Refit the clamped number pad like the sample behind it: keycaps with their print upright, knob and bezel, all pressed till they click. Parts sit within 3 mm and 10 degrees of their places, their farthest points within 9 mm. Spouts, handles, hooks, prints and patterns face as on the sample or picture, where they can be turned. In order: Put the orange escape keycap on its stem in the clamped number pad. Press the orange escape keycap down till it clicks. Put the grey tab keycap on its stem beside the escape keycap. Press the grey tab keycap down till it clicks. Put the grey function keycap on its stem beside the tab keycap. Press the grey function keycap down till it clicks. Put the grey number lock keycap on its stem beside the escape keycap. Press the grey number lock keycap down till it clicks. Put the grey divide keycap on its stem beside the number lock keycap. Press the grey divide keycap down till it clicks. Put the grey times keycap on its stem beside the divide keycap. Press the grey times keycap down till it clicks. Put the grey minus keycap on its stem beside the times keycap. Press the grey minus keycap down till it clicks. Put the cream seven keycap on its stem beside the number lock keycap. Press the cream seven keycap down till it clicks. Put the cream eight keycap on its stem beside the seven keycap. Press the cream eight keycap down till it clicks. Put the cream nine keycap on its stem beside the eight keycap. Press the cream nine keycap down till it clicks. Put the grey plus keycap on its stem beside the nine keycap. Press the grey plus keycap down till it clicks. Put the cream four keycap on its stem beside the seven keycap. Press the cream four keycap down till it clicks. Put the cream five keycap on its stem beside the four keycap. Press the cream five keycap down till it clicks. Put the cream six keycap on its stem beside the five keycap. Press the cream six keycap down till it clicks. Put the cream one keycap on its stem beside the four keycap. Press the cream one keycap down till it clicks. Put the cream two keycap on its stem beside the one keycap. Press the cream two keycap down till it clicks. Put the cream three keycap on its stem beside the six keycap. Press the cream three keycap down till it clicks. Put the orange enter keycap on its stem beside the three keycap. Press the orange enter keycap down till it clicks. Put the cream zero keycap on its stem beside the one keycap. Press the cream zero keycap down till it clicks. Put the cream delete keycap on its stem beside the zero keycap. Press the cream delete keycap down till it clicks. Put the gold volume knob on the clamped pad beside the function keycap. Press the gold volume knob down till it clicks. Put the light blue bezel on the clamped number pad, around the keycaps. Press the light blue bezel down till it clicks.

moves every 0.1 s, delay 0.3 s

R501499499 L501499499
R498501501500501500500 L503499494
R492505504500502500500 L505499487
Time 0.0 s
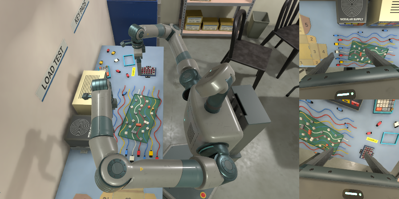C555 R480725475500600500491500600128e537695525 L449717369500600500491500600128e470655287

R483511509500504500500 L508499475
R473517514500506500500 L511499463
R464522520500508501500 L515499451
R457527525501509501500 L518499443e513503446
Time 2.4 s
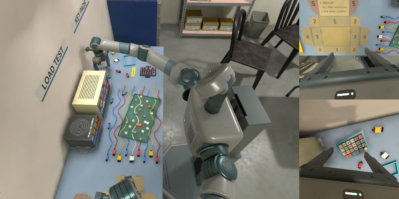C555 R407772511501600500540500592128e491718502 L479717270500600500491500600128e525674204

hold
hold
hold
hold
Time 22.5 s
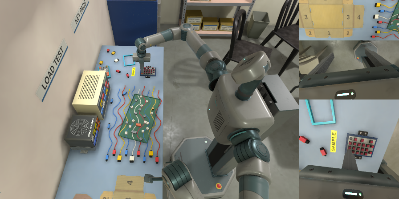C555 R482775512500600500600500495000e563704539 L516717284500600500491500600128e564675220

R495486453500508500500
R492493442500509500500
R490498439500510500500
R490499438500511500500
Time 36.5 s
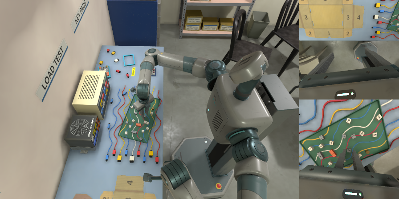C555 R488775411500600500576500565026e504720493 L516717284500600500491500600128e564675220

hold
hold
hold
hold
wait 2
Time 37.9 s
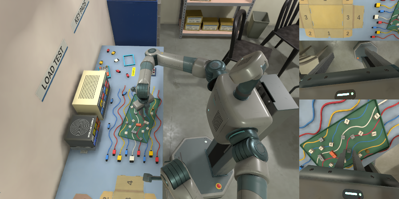C555 R487774412500600500582500557026e504720494 L516717284500600500491500600128e564675220

R501499500500552500500e499491503
R501499500500552500500e498487502
R501499501500552501500
R501499501500552501500
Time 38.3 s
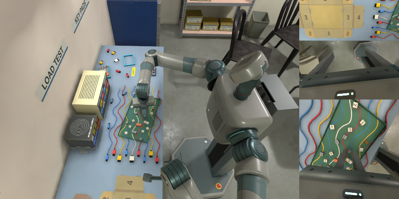C555 R487774412500600500600500506026e504722493 L516717284500600500491500600128e564675220

R501499501500550500500
R501499501500536500500
R501500500
hold
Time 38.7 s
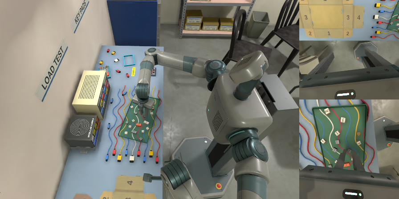C555 R487774412500600500585500448026e504719494 L516717284500600500491500600128e564675220

hold
hold
hold
hold
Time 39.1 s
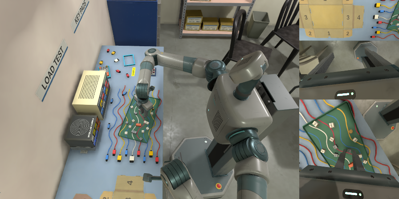C555 R487774412500600500565500424026e504720494 L516717284500600500491500600128e564675220

hold
R501499501
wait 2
R501506501
R501512501499500500500
R502515501
R502513500
R501508500
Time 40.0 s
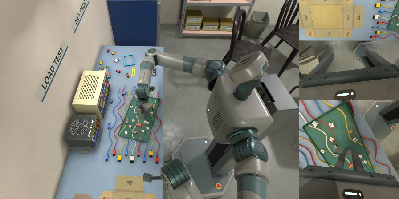C555 R487775412500600500565500424026e504720494 L516717284500600500491500600128e564675220

R501504501
hold
R501500501500500500487
hold
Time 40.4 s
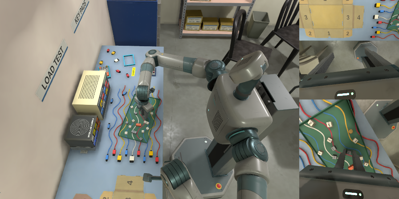C555 R488780412500600500565499424026e505723494 L516717284500600500491500600128e564675220

hold
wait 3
R501492500500498501500
R501484502500496501500
R501475513500493500500
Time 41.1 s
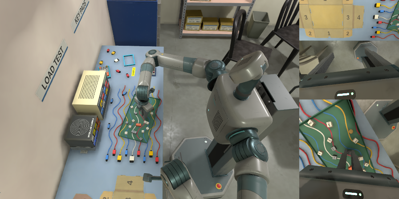C555 R488780412501600500565499424016e505723494 L516717284500600500491500600128e564675220

R500473527500491500500
R500478543500489500500
R499486556500488500500
R499494564500488500500
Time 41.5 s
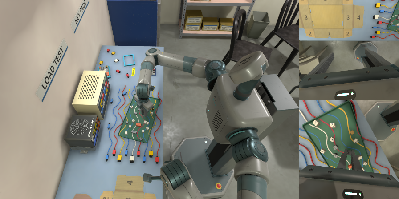C555 R487773415500600500570500429016e506719497 L516717284500600500491500600128e564675220

R499497567500488500500
R499499567500488500500e546487543
R499499567501488500500e547485541
R499499567501488500500
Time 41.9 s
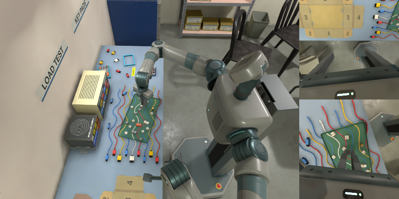C555 R487770432500600499578500438016e515716509 L516717284500600500491500600128e564675220

R499500567501488500500
R499500567500488500500
R499499567500488500500
R499499567500488501500
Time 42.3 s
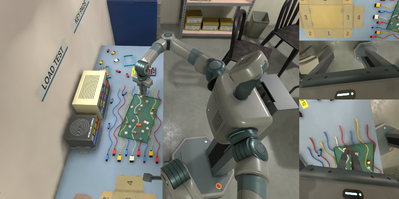C555 R485770457500600500587500451016e535710526 L516717285500600500491500600128e564675220

R499499567501488501500
R499499567501488500500
R499499567501488500500
R499499566501488500500
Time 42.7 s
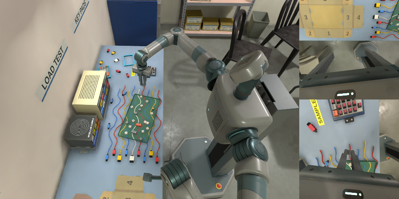C555 R485770477500600499592499462016e546707533 L516717285500600500491500600128e564675220

R499499566501488501500
R499499564501488501500
R499499559500488501500
R499501547500488500500
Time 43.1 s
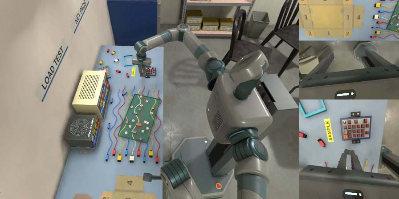C555 R483770502501600499597499477016e560703539 L516717285500600500491500600128e564675220

R500503535501488500500
R500503519
hold
R501499502
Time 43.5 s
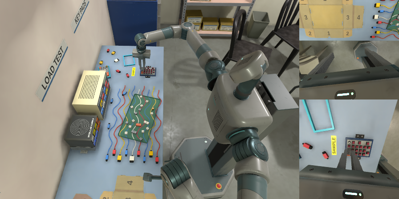C555 R483771518500600499599500489016e565702540 L516717285500600500491500600128e564675220

hold
hold
hold
hold
hold
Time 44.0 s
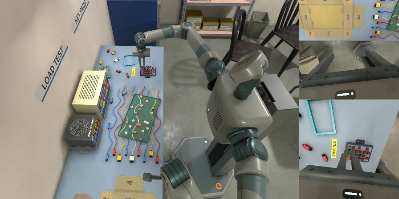C555 R482771522500600500600500494016e566702540 L516717285500600500491500600128e564675220

R501498498
hold
R501498498
hold
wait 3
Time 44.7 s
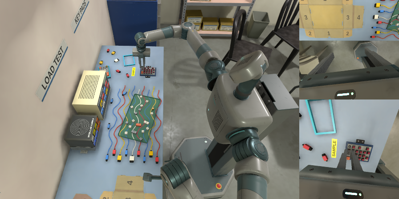C555 R482771522500600500600500494016e566702540 L516717285500600500491500600128e564675220

hold
R501505499500499500500
R501511500
R501514500
R501511500500500500510
R502506499500500501504
R501502499
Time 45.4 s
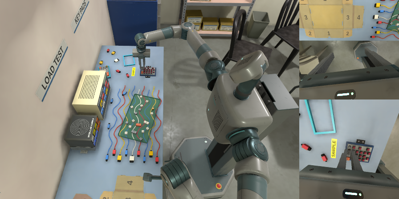C555 R482773522500600500600500495016e565702540 L516717285500600500491500600128e564675220

hold
R501499500500500500500
hold
hold
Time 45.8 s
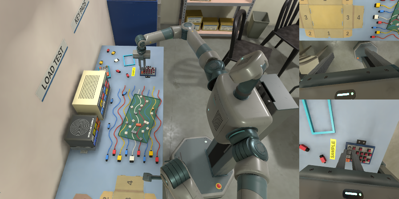C555 R483776522500600500600500495020e566702540 L516717285500600500491500600128e564675220

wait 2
R501496500
R501494500
R501493499
R501494499
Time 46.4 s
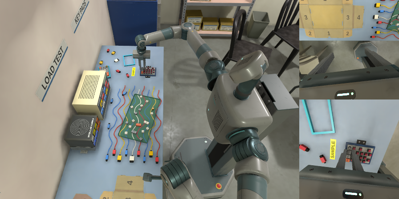C555 R483776522500600500600500495020e566702540 L516717285500600500491500600128e564675220

hold
hold
hold
R501498499500500500480
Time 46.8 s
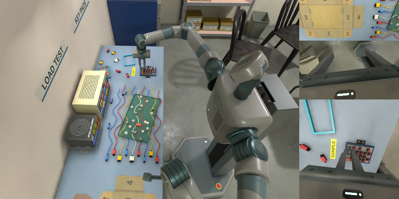C555 R483774522500600500600500495020e566702540 L516717285500600500491500600128e564675220

hold
hold
hold
R501508500
R501522500
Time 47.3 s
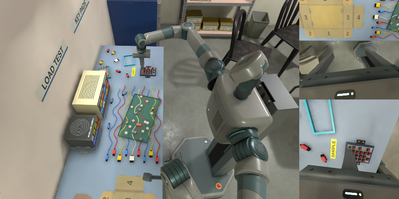C555 R483774522500600500600500495000e566702540 L516717285500600500491500600128e564675220

R501528500
R501527500
hold
hold
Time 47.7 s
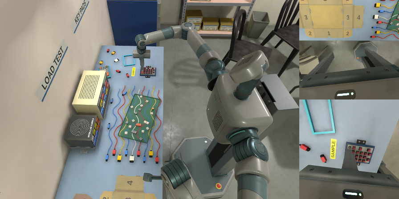C555 R483775522499600500600501495000e566702540 L517717284500600500491500600128e564675220

hold
hold
hold
R502512500
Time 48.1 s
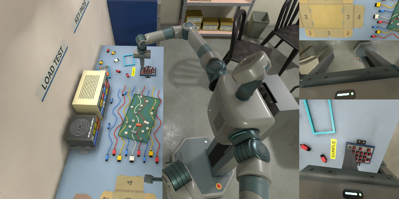C555 R483775522498600500600502495000e566703540 L517717284500600500491500600128e564675220

R501499499
R501489493
R500481484500501500526
R500480465500502501500
R500485448e483500496
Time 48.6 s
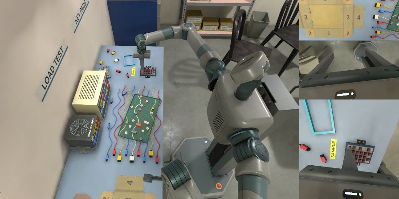C555 R482775521500600500600500495000e565703540 L516717285500600500491500600128e564675220

R499494436500502500500e473504492
R498498432500503499500
R497500431500503499500
R498499432500503500500
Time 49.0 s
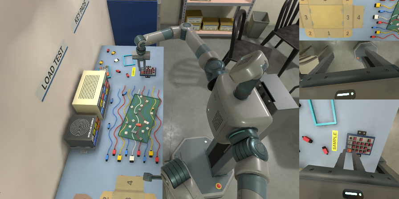C555 R482770507499600500600501493026e561703539 L516716285500600500491500600128e564675220

R498499432500503500500
R498499431499503500500
R498499431499503500500
R498499431499503500500e454510474
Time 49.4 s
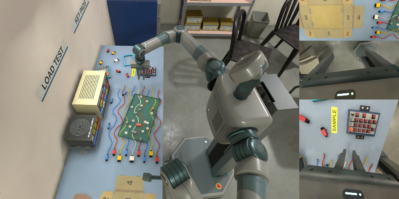C555 R481770487500600500599500490026e553705536 L516717285500600500491500600128e564675220

R498499432e452509470
R498499432500503500500
R497499431
R498500432500503500500
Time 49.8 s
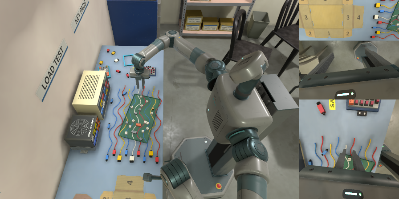C555 R480770461500600500599500486026e534710526 L516717285500600500491500600128e564675220

R498501435499503500500
R498503441499503500500
R499508455499503500500
R500513470
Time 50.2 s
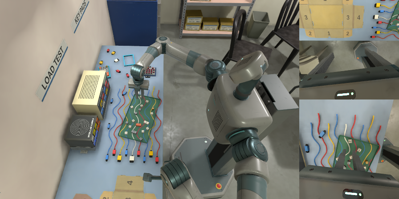C555 R480770441500600501599500483026e522713516 L516717285500600500491500600128e564675220

R501511484
R501507494500501501500
hold
hold
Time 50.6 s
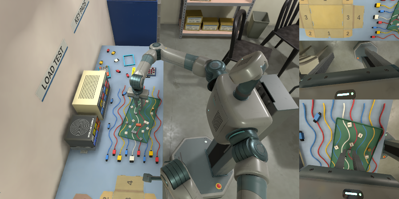C555 R479773426500600500598500480026e511717504 L516717284500600500491500600128e564675220

hold
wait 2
R501499501
R501499502
hold
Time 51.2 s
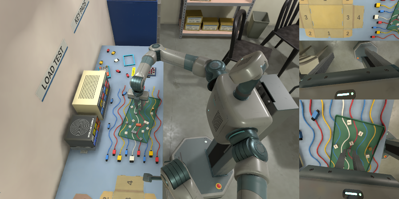C555 R479774425500600500598500479026e510718503 L516717284500600500491500600128e564675220

hold
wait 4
R501507500500501500500
R500513500
R500516500500501499500
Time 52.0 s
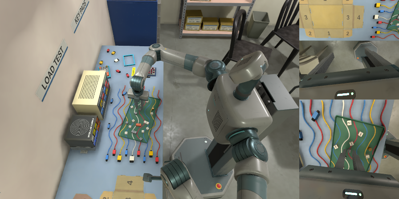C555 R479774425500600500598500479026e511718503 L516717284500600500491500600128e564675220

R501514500
R501509500
hold
hold
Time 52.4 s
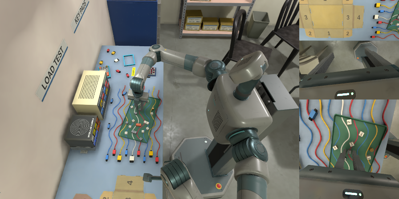C555 R479778425500600500598500478026e511720503 L516717284500600500491500600128e564675220

R501499501499500501487
hold
hold
R501499500500500500500
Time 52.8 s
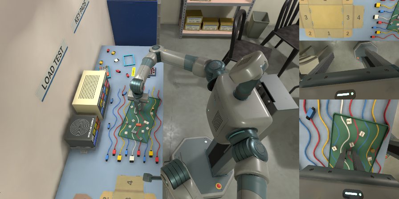C555 R479780425500600500598500478020e511721503 L516717284500600500491500600128e564675220

hold
hold
hold
hold
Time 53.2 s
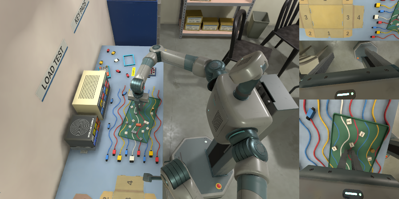C555 R479780425500600500598500478016e512721504 L516717284500600500491500600128e564675220

R501492501
R501484503
R502475513500499500500e504484509
R504473525500498500500e512481518
R505478542500497500500
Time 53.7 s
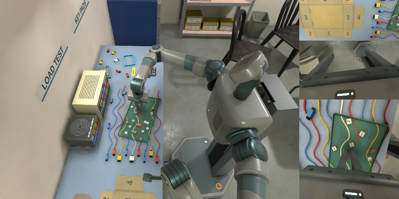C555 R479779425500600500598500478016e511720504 L516717284500600500491500600128e564675220

R507486555500496500500
R507494564
R508498566500497500500
R508499567500497499500
